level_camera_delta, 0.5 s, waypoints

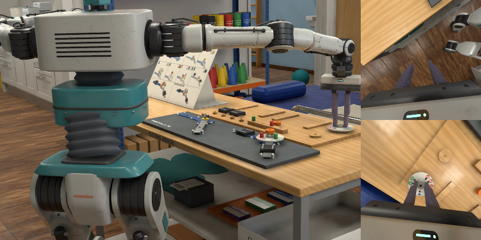R 526 485 1814, 0 100 0, -89 0 45, 24. L -401 361 2122, 0 100 0, 15 0 -99, 50. Base. Camera 522, -1 24 97, 100 4 0

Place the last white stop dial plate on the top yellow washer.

R495465500500500500476 L499500501500500500500
